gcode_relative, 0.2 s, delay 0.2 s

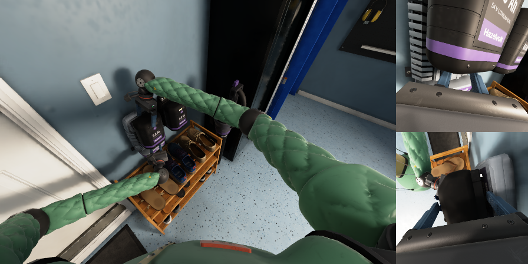R 745 219 513, -19 20 -96, 72 70 0, 110. L 731 212 310, 97 22 8, 22 -98 0, 40. Camera 145 -1 1085, 65 -6 -76, -8 -100 0

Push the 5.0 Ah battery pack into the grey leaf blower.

T1 G91 G1 X-1.4 Y-2.0 Z-0.3 A0.3 B0.2 C0.1 S103.0
